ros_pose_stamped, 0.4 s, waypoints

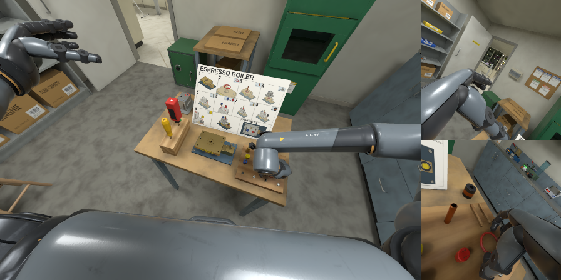R 370 -240 840, -1 0 -100, 31 -95 -1, 29, tips 17 15 108, 27 78 109, 6 43 75, -13 40 67. L 449 332 1294, 78 -56 -28, -62 -76 -21, 96, tips 17 13 122, 29 -106 123, 6 -107 125, -18 -107 121. Base. Head 5 56. Camera 121 7 1435, 56 5 -83, 9 -100 0
right_pose: {position: {x: 0.3696, y: -0.2395, z: 0.8401}, orientation: {x: -0.987, y: -0.158, z: 0.003, w: 0.003}}
right_gripper: {position: 0.0291}
right_thumb: {thumb_x: 0.0172, thumb_y: 0.0151, thumb_z: 0.1079}
right_index: {index_x: 0.0268, index_y: 0.0780, index_z: 0.1090}
right_middle: {middle_x: 0.0056, middle_y: 0.0435, middle_z: 0.0754}
right_ring: {ring_x: -0.0131, ring_y: 0.0400, ring_z: 0.0671}
left_pose: {position: {x: 0.4493, y: 0.3318, z: 1.2939}, orientation: {x: 0.729, y: -0.326, z: 0.590, w: 0.120}}
left_gripper: {position: 0.0960}
left_thumb: {thumb_x: 0.0168, thumb_y: 0.0126, thumb_z: 0.1220}
left_index: {index_x: 0.0291, index_y: -0.1060, index_z: 0.1235}
left_middle: {middle_x: 0.0056, middle_y: -0.1069, middle_z: 0.1246}
left_ring: {ring_x: -0.0180, ring_y: -0.1070, ring_z: 0.1210}
base: {forward: 0.0000, left: 0.0000, turn_left: 0.000}
head: {pan: 0.093, tilt: 0.977}

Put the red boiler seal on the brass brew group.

right_pose: {position: {x: 0.3687, y: -0.2396, z: 0.8400}, orientation: {x: -0.987, y: -0.158, z: 0.003, w: 0.003}}
right_gripper: {position: 0.0203}
right_thumb: {thumb_x: 0.0173, thumb_y: 0.0213, thumb_z: 0.1079}
right_index: {index_x: 0.0266, index_y: 0.0706, index_z: 0.1090}
right_middle: {middle_x: 0.0056, middle_y: 0.0435, middle_z: 0.0756}
right_ring: {ring_x: -0.0130, ring_y: 0.0406, ring_z: 0.0668}
left_pose: {position: {x: 0.4494, y: 0.3317, z: 1.2939}, orientation: {x: 0.729, y: -0.326, z: 0.590, w: 0.120}}
base: {forward: 0.0001, left: 0.0000, turn_left: 0.000}
